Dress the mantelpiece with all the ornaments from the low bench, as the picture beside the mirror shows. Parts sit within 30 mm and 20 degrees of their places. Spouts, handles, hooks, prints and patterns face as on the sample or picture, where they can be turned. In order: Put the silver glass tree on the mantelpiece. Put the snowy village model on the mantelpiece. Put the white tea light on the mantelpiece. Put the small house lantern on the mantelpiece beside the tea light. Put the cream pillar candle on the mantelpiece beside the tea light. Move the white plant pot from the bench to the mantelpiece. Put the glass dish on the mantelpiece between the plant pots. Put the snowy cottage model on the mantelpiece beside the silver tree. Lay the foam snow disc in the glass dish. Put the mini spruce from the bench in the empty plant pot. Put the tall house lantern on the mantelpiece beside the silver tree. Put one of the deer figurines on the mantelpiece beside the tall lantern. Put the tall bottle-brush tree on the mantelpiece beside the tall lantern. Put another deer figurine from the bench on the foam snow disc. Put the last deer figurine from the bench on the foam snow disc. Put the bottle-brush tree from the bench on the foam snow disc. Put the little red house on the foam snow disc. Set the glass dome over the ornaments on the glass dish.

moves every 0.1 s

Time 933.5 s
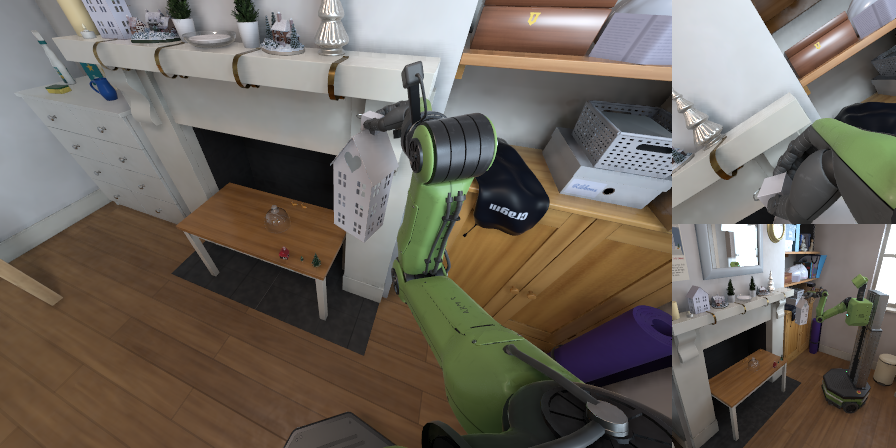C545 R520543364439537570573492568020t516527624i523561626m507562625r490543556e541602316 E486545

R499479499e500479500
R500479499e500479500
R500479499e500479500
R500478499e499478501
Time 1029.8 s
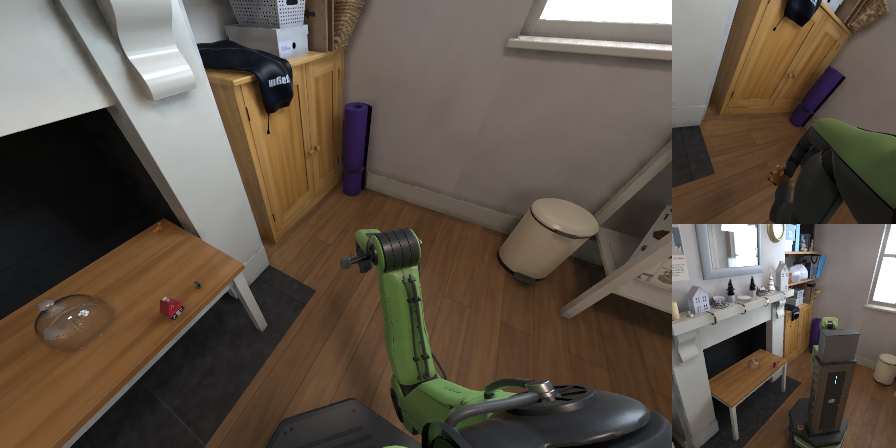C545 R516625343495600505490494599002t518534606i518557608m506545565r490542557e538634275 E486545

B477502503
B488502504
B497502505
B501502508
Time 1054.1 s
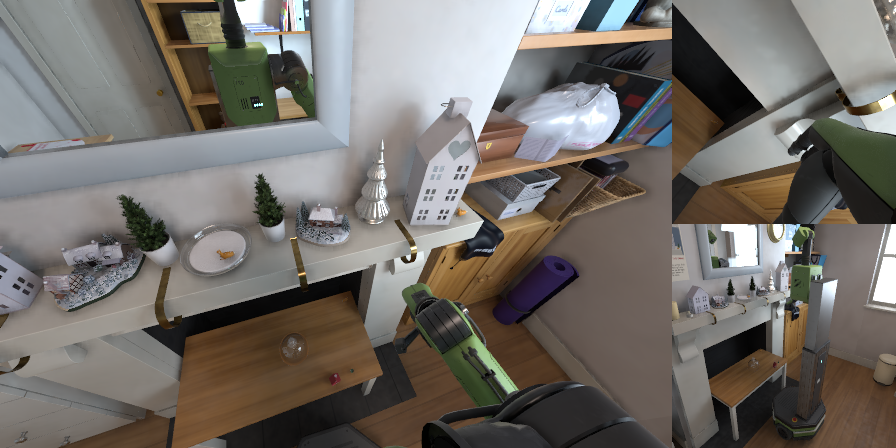C545 R553649319535594504478504598072t515488623i515606624m507543574r490541566e584625238 E486545

R499519500e500519500
R500521500e500521500
R500524500e500521499
R500527500e499521497
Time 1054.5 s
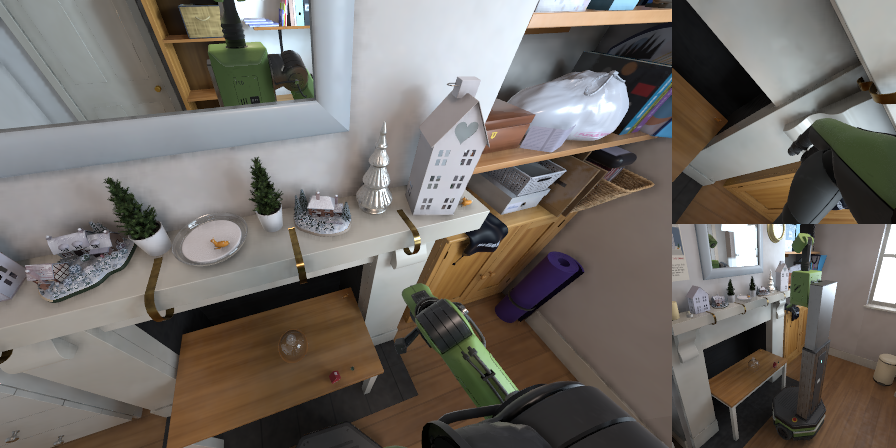C545 R553650319535594504478504598072t515488623i515606624m507543574r490541566e584624238 E486545

R499525500e499521498
R499522500e499521499
R499520500e500521500
R499521500e500521500
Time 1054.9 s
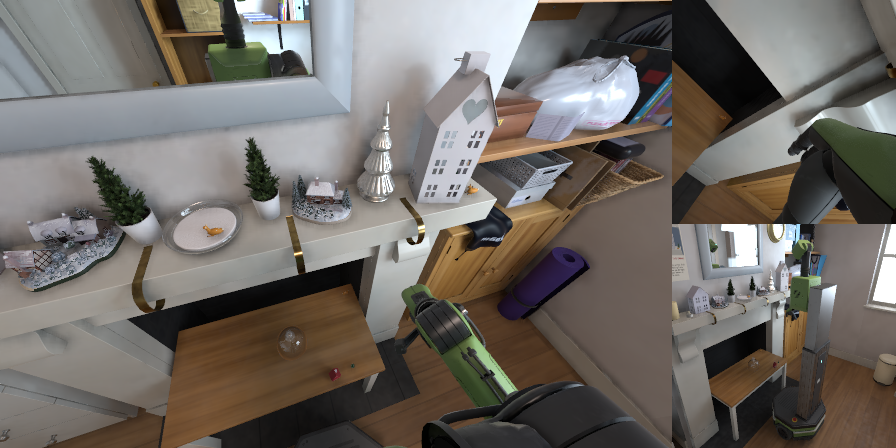C545 R553650319535594504478504598072t515488623i515606624m507543574r490541566e584624238 E486545

R500522500e500522500
R500522500e500522500
R499523500e500522499
R499523500e499522499
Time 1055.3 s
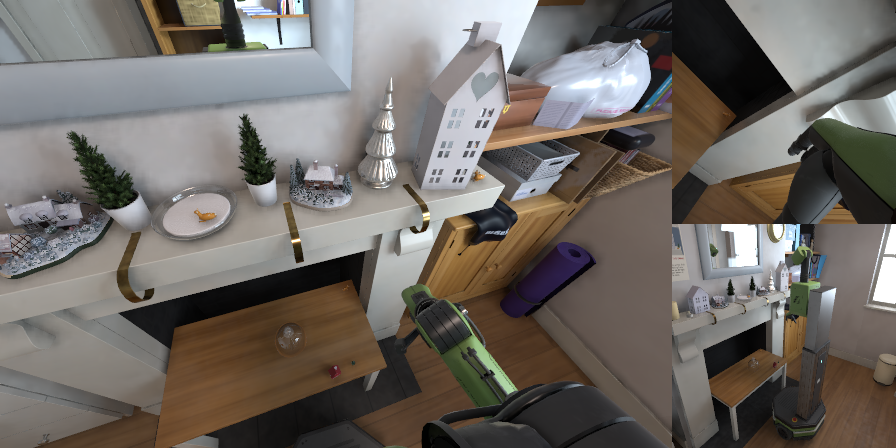C545 R553650319535594504478504598072t515488623i515606624m507543574r490541566e584624238 E486545

R499522499e500522500
R500522499e500522500
R500522500e500522500
R499523500e499522500
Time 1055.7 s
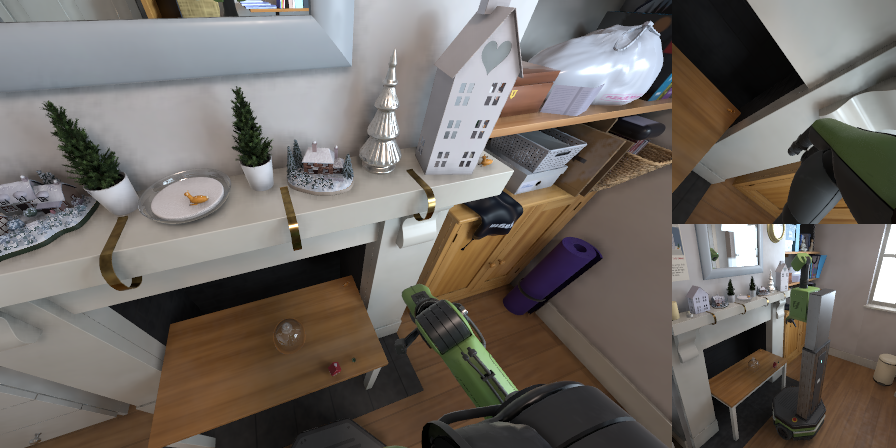C545 R553650319535594504478504598072t515488623i515606624m507543574r490541566e584624238 E486545

R499523500e499522499
R499523500e500522499
R500522500e500522500
R500522500e500522500
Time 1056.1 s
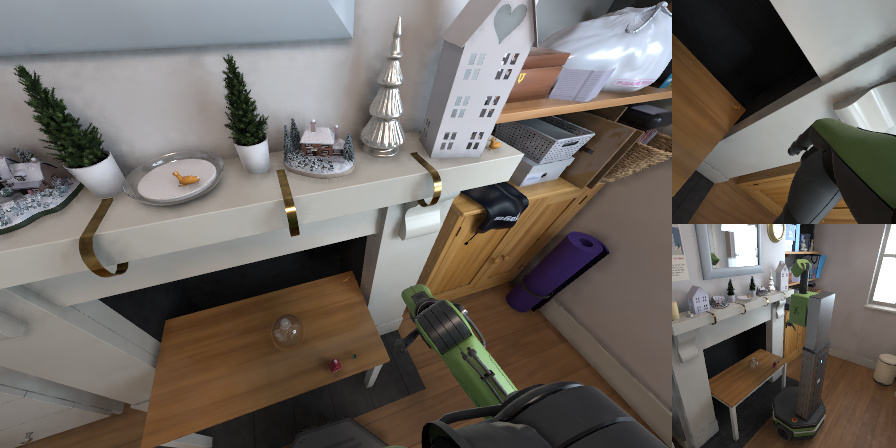C545 R553650319535594504478504598072t515488623i515606624m507543574r490541566e584624238 E486545

R499522500e499522500
R499523500e499522500
R499523500e500522500
R500522500e500522500
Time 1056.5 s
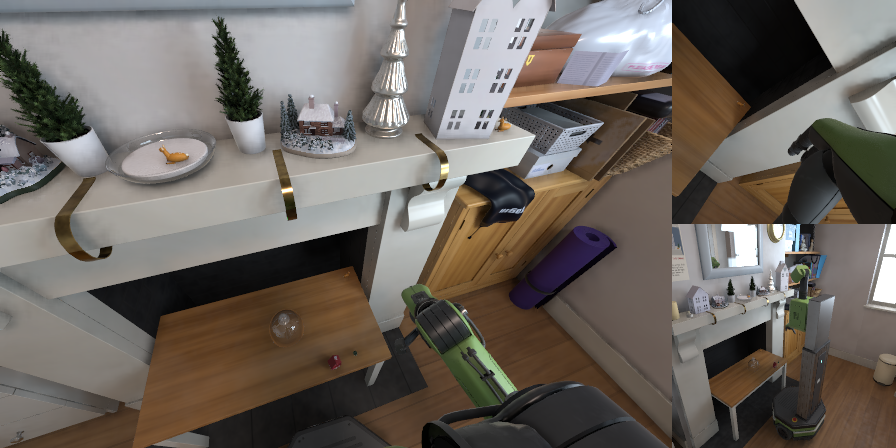C545 R553650319535594504478504598072t515488623i515606624m507543574r490541566e584624238 E486545

R500522500e500522500
R499523500e500522499
R499522500e499522499
R500522499e500521499
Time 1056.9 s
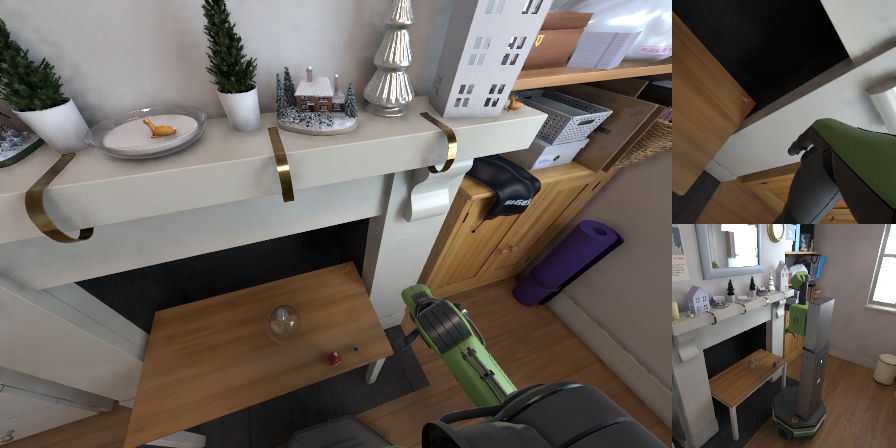C545 R553650319535594504478504598072t515488623i515606624m507543574r490541566e584624238 E486545

R500523500e500521499
R499523500e499522500
R499521500e499522500
R499521500e500522500
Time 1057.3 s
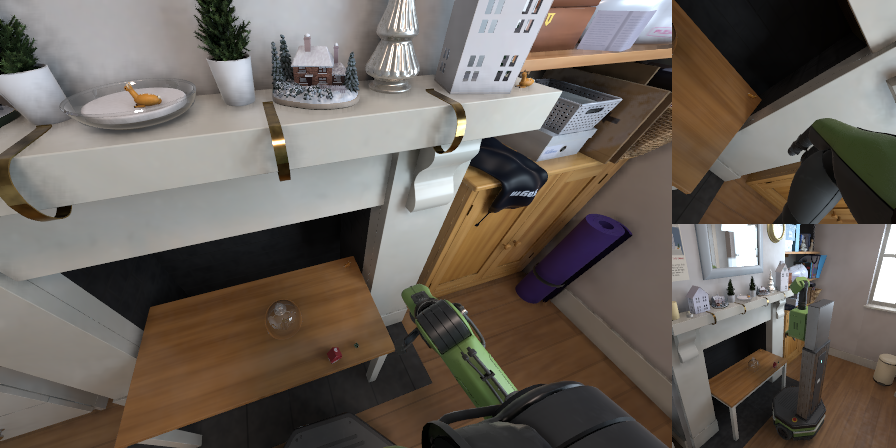C545 R553650319535594504478504598072t515488623i515606624m507543574r490541566e584624238 E486545

R500522500e500521500
R500522500e500521500
R500521500e500521500
R499519500e500521501
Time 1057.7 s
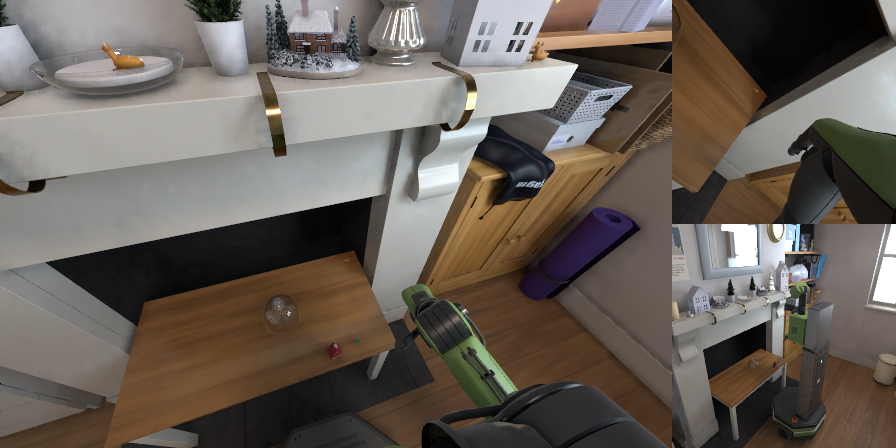C545 R553650319535594504478504598072t515488623i515606624m507543574r490541566e584624238 E486545

R499516500e499521502
R499513500e500517502
R500509500e500511501
R500506500e500506500
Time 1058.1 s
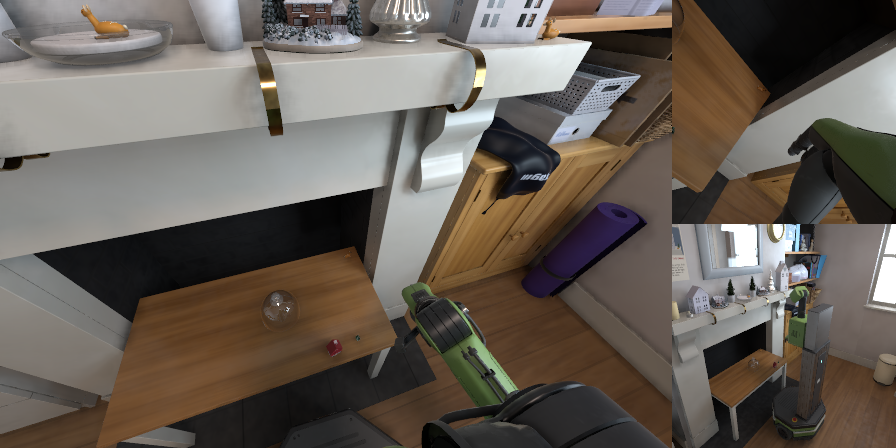C545 R553648319535594504478504598072t515488623i515606624m507543574r490541566e584625239 E486545

hold
hold
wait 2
R500502499
R500507499e501506499
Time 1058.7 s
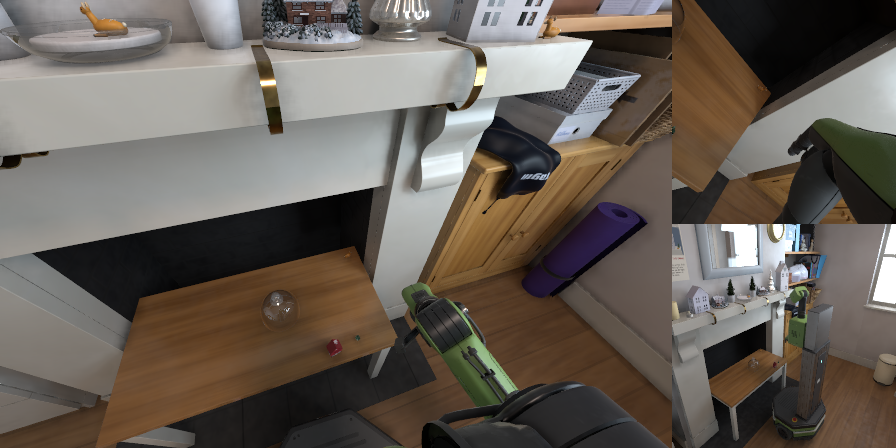C545 R553649319535594504478504598072t515488623i515606624m507543574r490541566e584626238 E486545

R500513500e500514500
R500519500e500519500
R500524500e500521498
R500528500e500522497
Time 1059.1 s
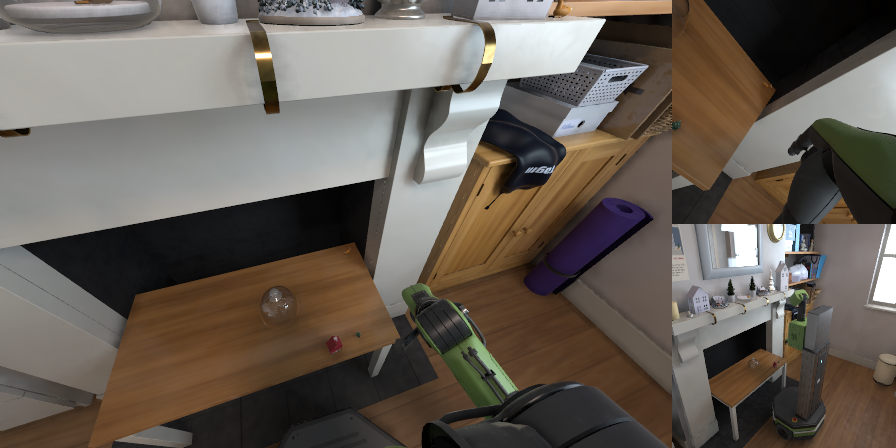C545 R553649319535594504478504598072t515488623i515606624m507543574r490541566e584625238 E486545

R499526500e499522498
R499523500e499522499
R499522500e500522500
R500522500e500522500
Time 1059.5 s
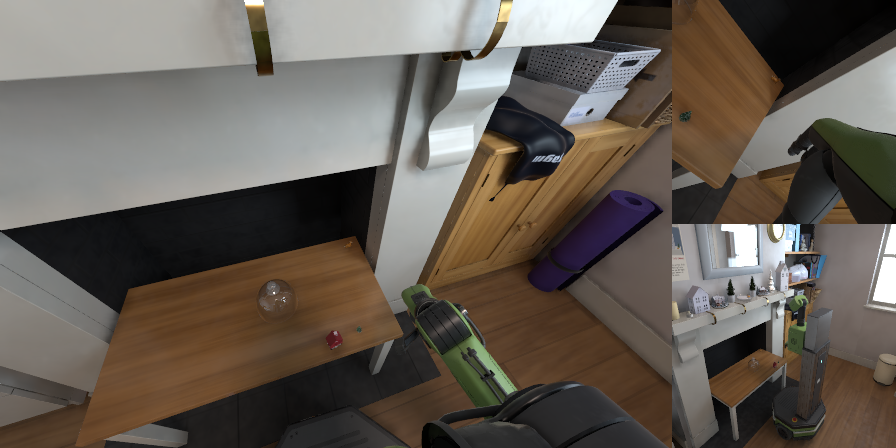C545 R553650319535594504478504598072t515488623i515606624m507543574r490541566e584625238 E486545

R500522500e500522500
R499521500e500522501
R499518500e499522502
R499512500e500518503
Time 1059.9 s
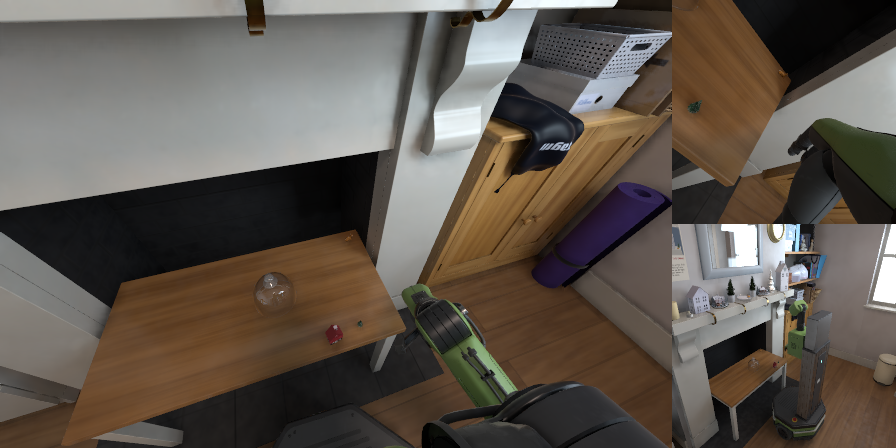C545 R553649319535594504478504598072t515488623i515606624m507543574r490541566e584625238 E486545

hold
hold
hold
hold
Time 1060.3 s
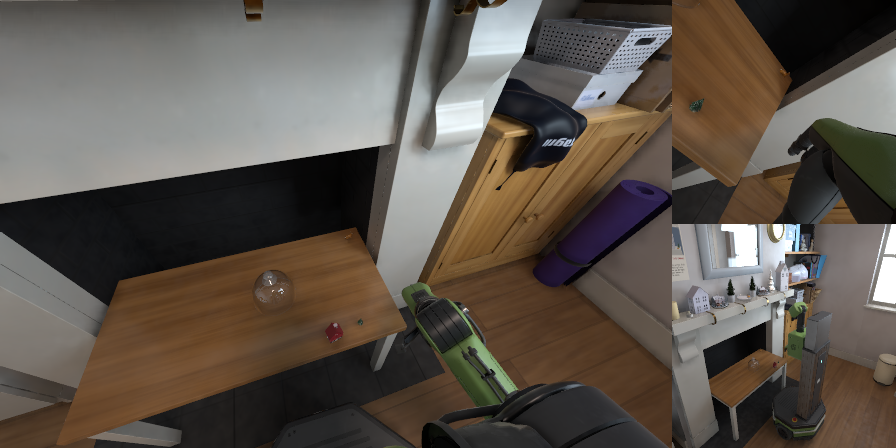C545 R553648319535594504478504598072t515488623i515606624m507543574r490541566e584626238 E486545

hold
R495501511500499500500t500510502i500495502
R489502523501497501500t500517502i500488502
R483502533502496501500t500516501
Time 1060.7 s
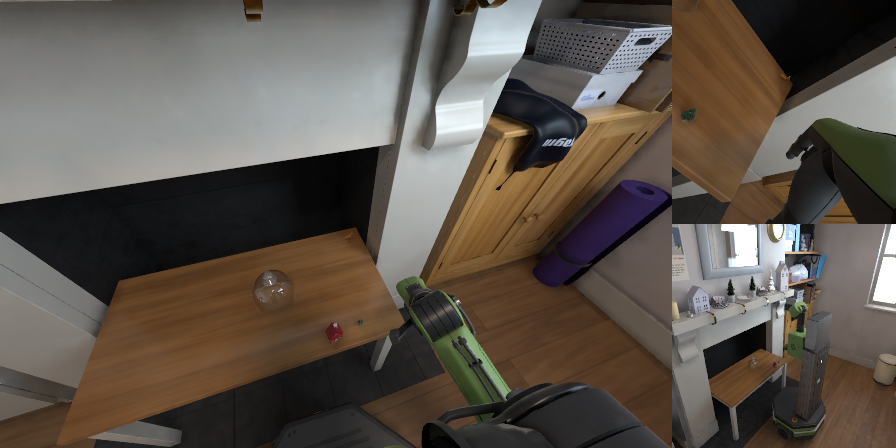C545 R550649326534594506476503597055t515500625i515597626m507543574r490541566e579629242 E486545

R480502539502495502500t500511500i500488500
R477502543502494502500t500510500i500490500
R476502544502494501500t500514500i500489500
R477503544501494501500t500513500i500489500
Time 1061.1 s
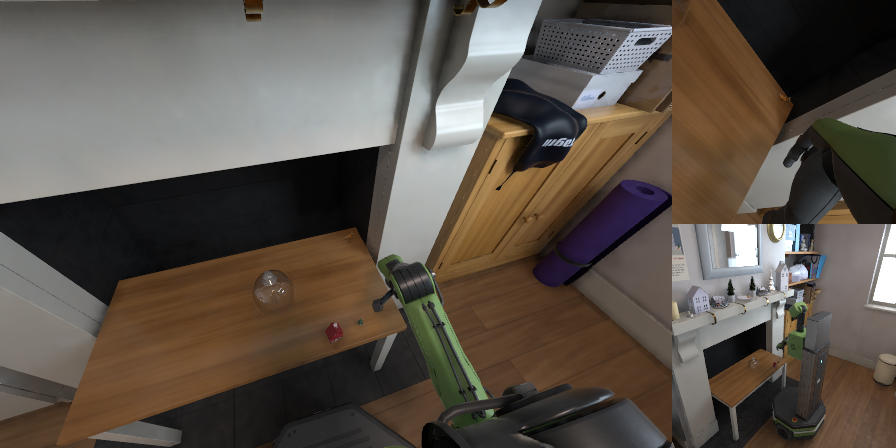C545 R540650345531594510467500595033t515515625i515583626m507543574r490541566e563635256 E486545

R477503544501494501500t500510500i500490500
R477503544502494501500t500509500i500488500
R477503544502494501500t500498500i500497500
R477503544502495501500t501504499i501493499m500500498r500500499
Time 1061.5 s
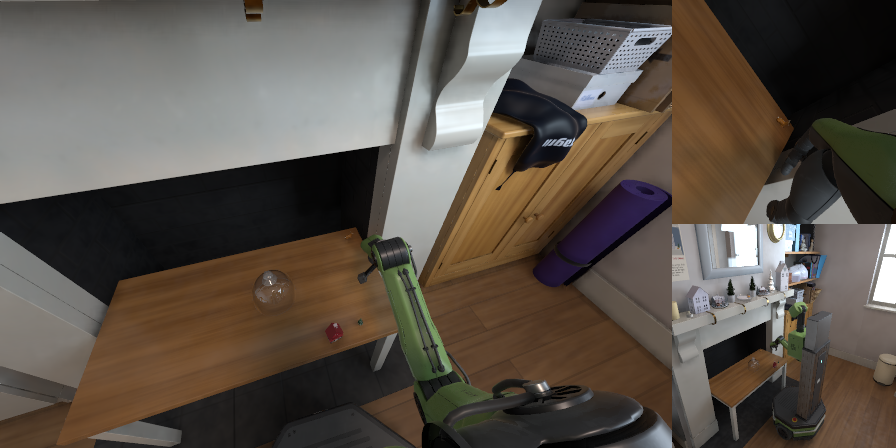C545 R530651365529595514459499591021t515522625i515573626m507543574r490541566e550634271 E486545

R476504544502495501500t500503500i500495500m499500500r500500501
R477504544502495501500t500504499i500496499r500499500
R477504544502495501500t500507499i500493499m500500498r500500498
R477504543502495500500t500501500i500498500m500500501r500499500
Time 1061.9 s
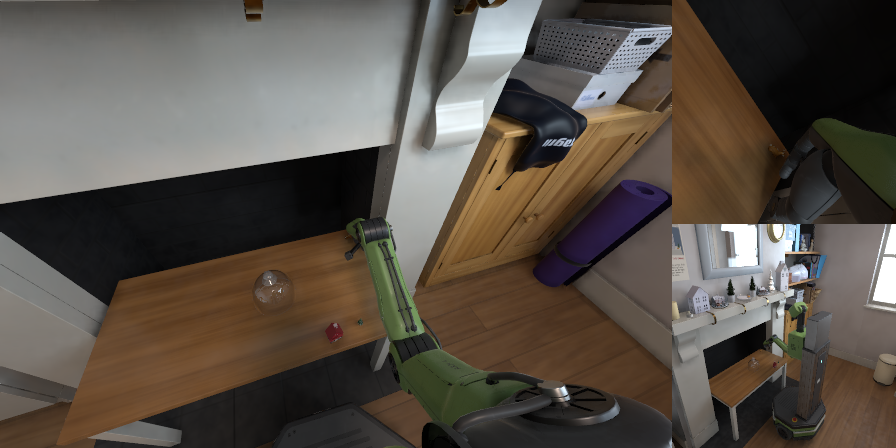C545 R519653384527595518452496588011t515528624i516566625m506543572r490540565e539628286 E486545

R479504542501496500500t500504499i500495499m500500499r500500499
R481506538501496500500t500499500i499500500m500500502r500500501
R483507534502497500500t500498500i499502500
R488507526502498500500r500500501
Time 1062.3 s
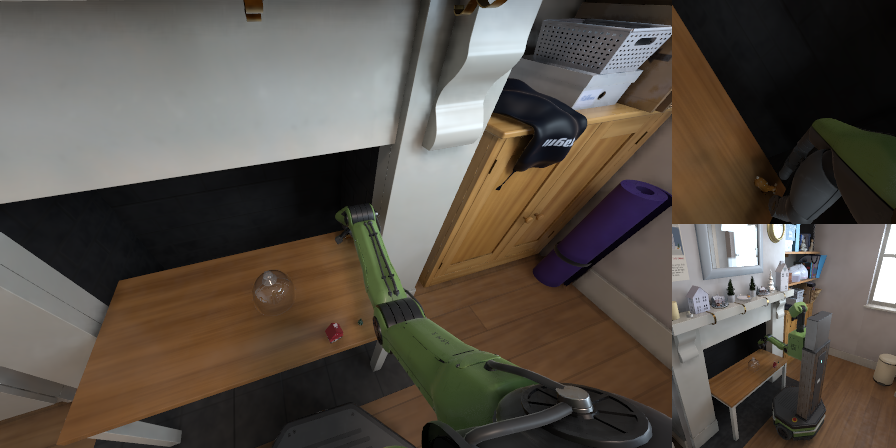C545 R512656400526594521447495585012t515528624i515566625m506543574r490540565e532618300 E486545

R492505517501499500500
R495503508
R498501503
R500500500501500500500
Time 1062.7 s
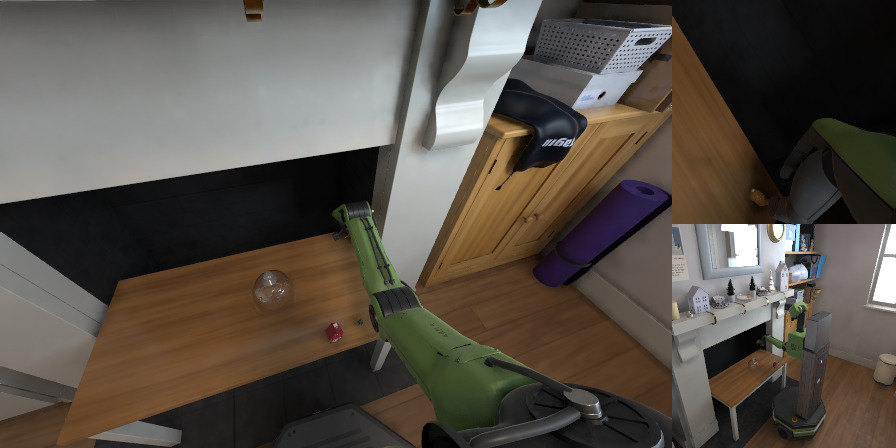C545 R510657404525594522446495584013t515527624i515567625m506543574r490540566e530614304 E486545

hold
hold
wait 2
R500501500
R501501500
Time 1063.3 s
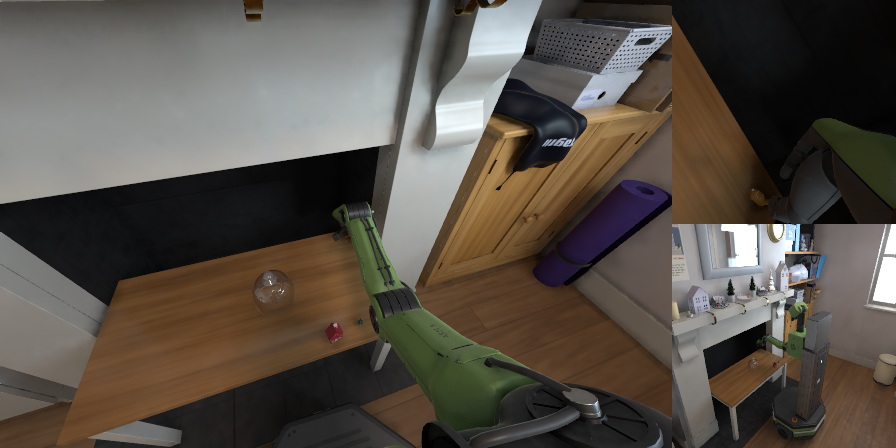C545 R510657404525594522446495584013t515527624i515567625m506543574r490540566e530615303 E486545

hold
hold
hold
R501511500499502501500
R502521501499503502500
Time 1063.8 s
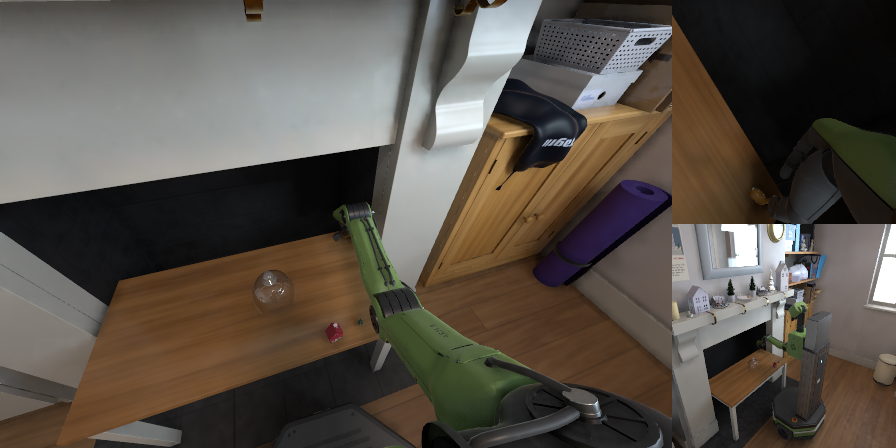C545 R510659404525594521447495585013t515527624i515567625m506543574r490540566e530615304 E486545

R503521502
R503516502500501500500
R502513502
R501510501
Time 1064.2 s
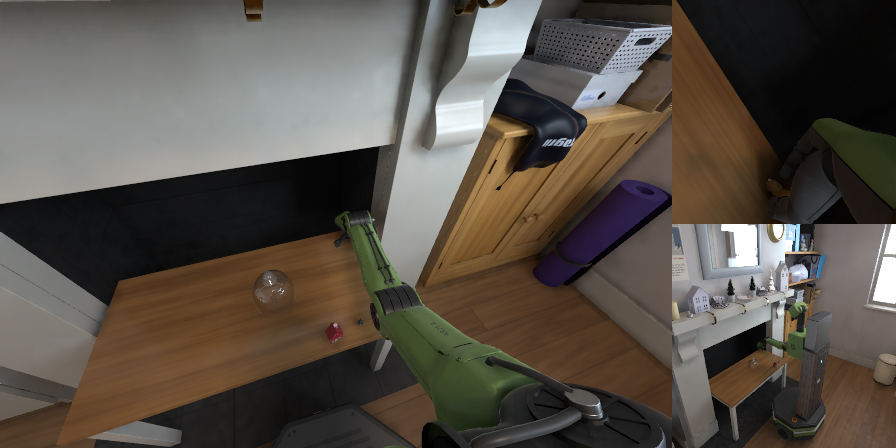C545 R511667405525595520449495586013t515527624i515567625m506543574r490540566e530614305 E486545

hold
R500502500
Rt500503501i500497501
Rt500504501
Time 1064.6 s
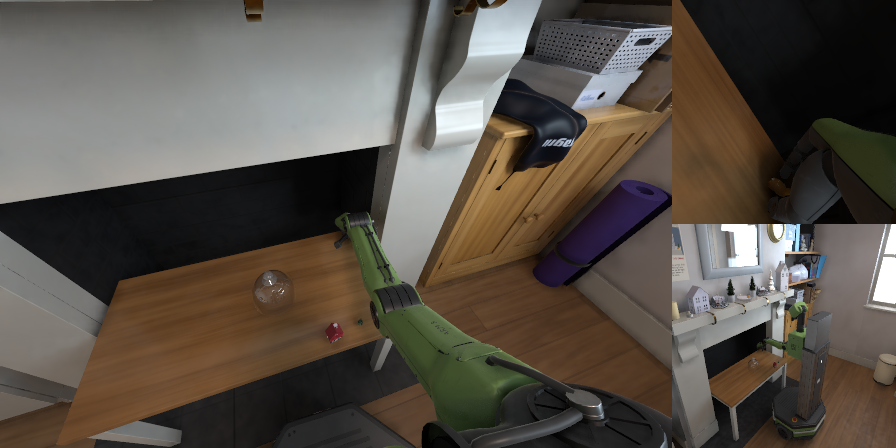C545 R512668405525595521449495586013t515527624i515567625m506543574r490540566e530613305 E486545

Ri500495500
Rt501506500i501493500
Rt501507500i501493500
Ri501494500
